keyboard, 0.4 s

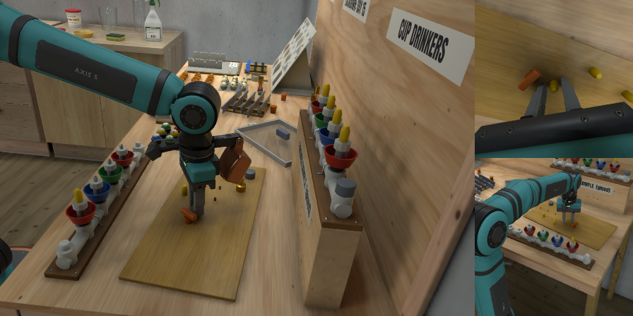R -59 472 635, 0 100 0, -35 0 94, 27. Camera 496, 3 48 87, 100 -6 0

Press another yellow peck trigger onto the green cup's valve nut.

> w1 x27
